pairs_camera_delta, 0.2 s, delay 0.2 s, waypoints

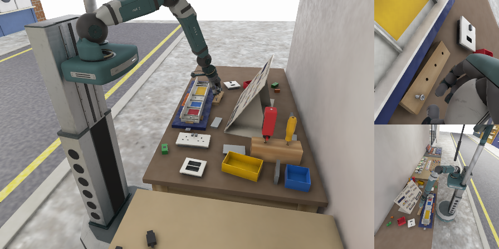R 173 -163 1414, 23 95 20, 45 -29 84, 8, tips 17 31 106, 18 64 108, 6 44 74. Base. Camera 688, -3 -84 -54

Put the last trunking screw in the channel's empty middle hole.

position x=-1 y=+16 z=+17 rotation rx=+0.0 ry=-0.4 rz=-0.2 grip=+1 thumb thumb_x=+0 thumb_y=+0 thumb_z=+0 index index_x=-1 index_y=+0 index_z=+0 middle middle_x=+0 middle_y=+0 middle_z=+0 | base forward=+0 left=+0 turn_left=+0.0
